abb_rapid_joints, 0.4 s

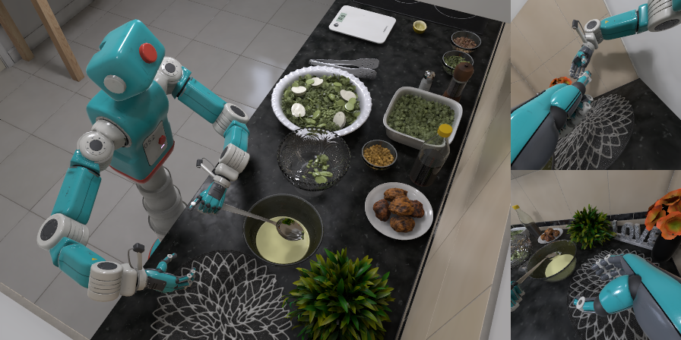R joints 65 73 -37 74 -62 74 -149, 385 -286 1101, 0 86 -50, 96 -13 -23, 41, tips 10 6 82, 14 56 82, 3 56 82, -8 56 81, -18 58 72. L joints 62 7 -53 88 90 -53 -8, 323 -145 1039, -28 -58 -77, -34 81 -48, 0, tips 36 -66 51, 16 -31 37, 3 -30 36, -9 -28 32, -20 -28 31. Torso joints 382. Camera 719 -502 1936, -31 49 -82, 88 48 -4
T_ROB_R: MoveAbsJ [65.2,73.1,-36.9,73.7,-61.5,73.6,-148.9], vmax, fine, tool0;
T_ROB_R: g_MoveTo 40.9;
T_ROB_R: Set_thumb [9.9,5.6,82.0];
T_ROB_R: Set_index [13.8,56.3,82.3];
T_ROB_R: Set_middle [2.7,56.4,82.4];
T_ROB_R: Set_ring [-8.3,56.2,80.6];
T_ROB_R: Set_little [-17.9,58.1,72.3];
T_ROB_L: MoveAbsJ [62.4,7.5,-53.3,87.5,89.8,-52.9,-8.4], vmax, fine, tool0;
T_ROB_L: g_MoveTo 0.0;
T_ROB_L: Set_thumb [35.5,-66.4,51.5];
T_ROB_L: Set_index [15.7,-31.3,37.4];
T_ROB_L: Set_middle [3.2,-30.2,35.6];
T_ROB_L: Set_ring [-8.7,-28.4,31.8];
T_ROB_L: Set_little [-19.8,-28.2,31.0];
Set_torso [381.8];

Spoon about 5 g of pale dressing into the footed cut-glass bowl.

T_ROB_R: MoveAbsJ [65.1,73.2,-36.8,73.7,-61.4,73.6,-149.0], vmax, fine, tool0;
T_ROB_R: g_MoveTo 41.3;
T_ROB_R: Set_thumb [9.9,5.1,81.8];
T_ROB_R: Set_index [14.1,55.5,82.7];
T_ROB_R: Set_ring [-8.1,56.1,80.6];
T_ROB_L: MoveAbsJ [62.5,7.5,-53.3,87.6,89.7,-53.0,-8.4], vmax, fine, tool0;
T_ROB_L: Set_thumb [35.4,-66.4,51.5];
T_ROB_L: Set_index [15.8,-33.9,36.1];
T_ROB_L: Set_middle [3.2,-32.8,34.5];
T_ROB_L: Set_ring [-8.9,-31.2,30.5];
T_ROB_L: Set_little [-19.9,-29.6,29.8];
